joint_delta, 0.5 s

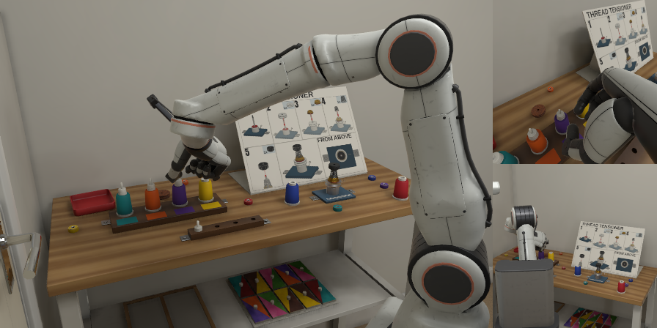R joints -14 8 107 -73 62 126, 701 -2 979, 57 5 -82, 9 -100 0, 9, tips 24 45 155, 25 89 156, 9 62 105, -14 58 92, -30 57 83. Torso joints 386. Base. Camera -62 684 1378, 59 -73 -34, -78 -62 -2

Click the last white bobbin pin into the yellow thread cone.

R431410648467495580501t499501500i500500500m500500500r500499502l500499502 B500500500
